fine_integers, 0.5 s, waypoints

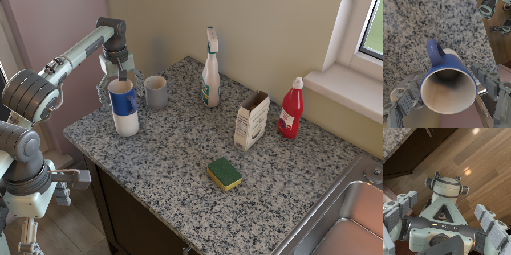R 332 28 1142, 0 0 -100, 0 -100 0, 116. L 336 567 1013, 0 0 -100, -81 -59 0, 102. Camera 615 -332 1781, -5 72 -70, 100 7 0
33210,2820,114227,-31390,0,-14,11600,33640,56721,101292,27989,-14237,94,10152

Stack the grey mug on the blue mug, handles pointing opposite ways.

33200,2817,114233,-31391,-2,-16,11599,33477,58616,109444,28092,-14065,90,10149
